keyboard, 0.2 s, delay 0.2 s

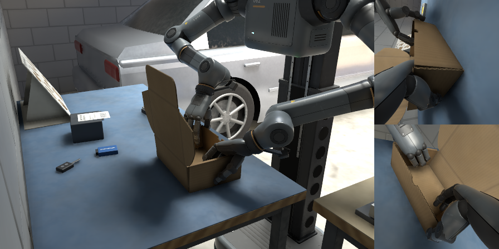R 42 448 999, 6 100 6, -58 8 -81, 53, tips 15 14 123, 27 83 125, 6 83 124, -16 86 121. L 75 482 786, -53 78 -33, 57 4 -82, 3, tips 13 -37 122, 24 -56 123, 6 -59 123, -14 -62 121. Base. Camera 1306, 0 38 93, 100 1 0

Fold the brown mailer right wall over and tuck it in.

R> f1 w8 q8 z3 thumb 1 -2 1 ring 0 -2 1 L> a1 r2 w1 x3
